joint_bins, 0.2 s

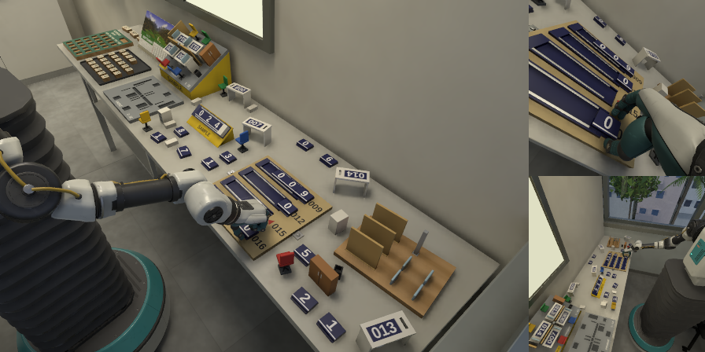R joints -5 42 72 49 -31 -7, 386 -552 28, 5 -1 -100, 99 -15 5, 42, tips 15 19 124, 23 75 126, 7 76 125, -10 42 57, -22 41 52. Torso joints 458. Base. Camera 0 -987 754, 53 52 -68, 69 -72 -1

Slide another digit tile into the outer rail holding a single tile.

128 128 128 128 128 128 123 128 128 128 128 127 128 128 128 128 128 128 130 128 128 129 128 128 128 128
